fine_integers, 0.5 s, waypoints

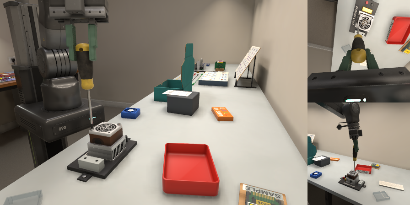R 454 -132 1064, 12 -14 -98, 76 65 0, 31. Camera 853 -383 1089, -60 75 -29, 78 63 -1
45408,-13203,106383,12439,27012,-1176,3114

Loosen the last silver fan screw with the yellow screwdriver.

45730,-12390,105987,-2599,29430,192,2206
